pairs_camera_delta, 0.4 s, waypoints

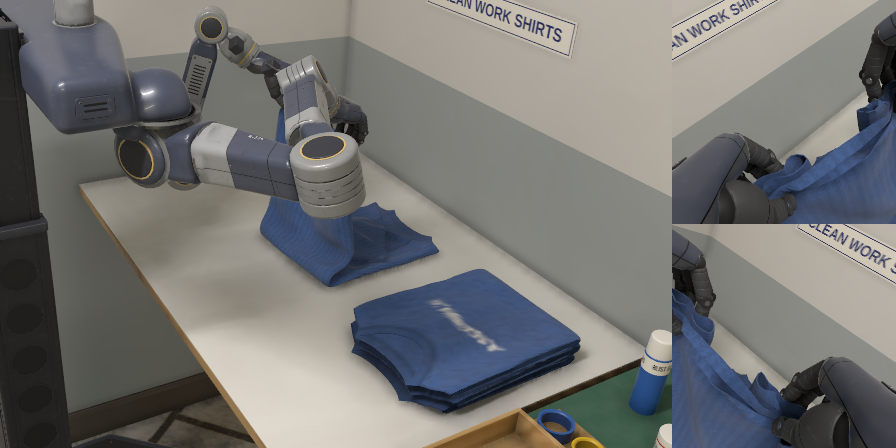R -6 -153 1537, -7 70 71, 65 -51 56, 1, tips 16 50 123, 22 65 125, 5 66 125, -12 57 121, -27 62 109. L -92 -229 1663, 20 92 35, -95 27 -16, 1, tips 16 -50 122, 21 -66 126, 4 -65 124, -12 -57 120, -28 -62 110. Base. Camera 1692, 7 -88 -47

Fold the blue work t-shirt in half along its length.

R: position x=-39 y=+1 z=-28 rotation rx=+0.9 ry=+1.1 rz=-1.7 grip=-1 thumb thumb_x=+5 thumb_y=+33 thumb_z=-20 index index_x=-2 index_y=-22 index_z=-8 middle middle_x=+0 middle_y=-12 middle_z=-5 ring ring_x=+0 ring_y=+0 ring_z=+0 little little_x=+0 little_y=+0 little_z=+0 | L: position x=-39 y=+1 z=-28 rotation rx=+1.4 ry=+0.9 rz=-1.5 grip=-1 thumb thumb_x=+4 thumb_y=-30 thumb_z=-19 index index_x=-1 index_y=+22 index_z=-8 middle middle_x=+0 middle_y=+9 middle_z=-3 ring ring_x=+0 ring_y=+0 ring_z=+0 little little_x=+0 little_y=+0 little_z=+0 | base forward=+0 left=+0 turn_left=+0.0
